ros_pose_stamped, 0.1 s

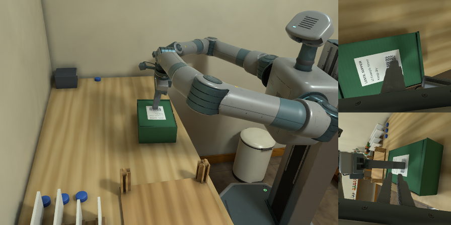R 580 -155 144, 21 87 -44, 3 -45 -89, 14. L 617 -95 92, 12 -21 -97, 4 -98 21, 0. Base. Camera 662 1001 711, -8 -86 -51, -100 6 7
right_pose: {position: {x: 0.5802, y: -0.1547, z: 0.1438}, orientation: {x: -0.847, y: 0.042, z: -0.096, w: 0.521}}
right_gripper: {position: 0.0142}
left_pose: {position: {x: 0.6170, y: -0.0955, z: 0.0923}, orientation: {x: 0.992, y: 0.024, z: 0.056, w: 0.106}}
left_gripper: {position: 0.0000}
base: {forward: 0.0000, left: 0.0000, turn_left: 0.000}

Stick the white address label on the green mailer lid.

right_pose: {position: {x: 0.5817, y: -0.1548, z: 0.1435}, orientation: {x: -0.847, y: 0.042, z: -0.096, w: 0.521}}
left_pose: {position: {x: 0.6177, y: -0.0947, z: 0.0855}, orientation: {x: 0.993, y: 0.024, z: 0.056, w: 0.105}}
